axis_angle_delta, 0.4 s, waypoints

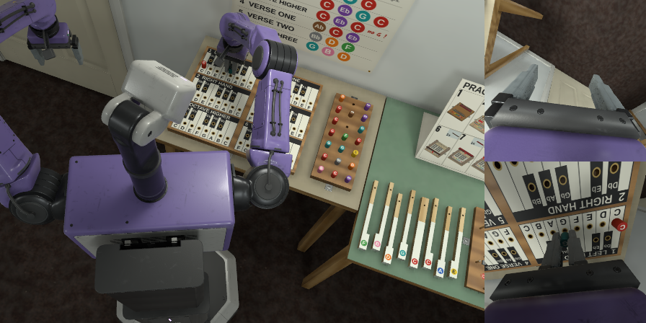R 615 -226 63, -1 0 -100, 41 91 0, 15. L 521 271 254, 0 0 -100, 0 100 0, 94. Base. Camera -269 -92 1290, 40 -11 -91, -8 -99 8

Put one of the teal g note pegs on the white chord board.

right position: 0.0 -0.1 -0.2; rotation: -0.09 -0.99 -0.09 0.3; gripper: 0.8
left position: 0.0 0.0 0.0
base: 0.0 0.0 0.0
